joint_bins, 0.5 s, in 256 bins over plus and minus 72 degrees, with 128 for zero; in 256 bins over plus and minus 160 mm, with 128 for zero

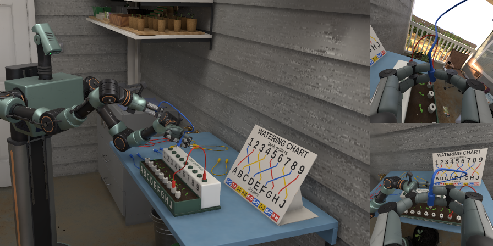R joints 82 -7 44 55 -88 47, 725 40 387, 25 87 -43, 94 -32 -9, 6, tips 0 -13 129, 12 9 130, -12 11 130. L joints 35 9 89 58 -54 71, 743 155 233, 79 -60 -11, -54 -77 33, 6, tips 0 13 129, 12 -10 130, -12 -10 130. Torso joints 659. Base. Camera 1854 -1238 842, -59 76 -28, 78 62 2

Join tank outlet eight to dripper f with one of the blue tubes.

94 139 140 150 150 102 0 128 128 128 128 128 128 128 128 128 129 106 122 61 142 136 0 128 128 128 128 128 128 128 128 128 128 128 128 128
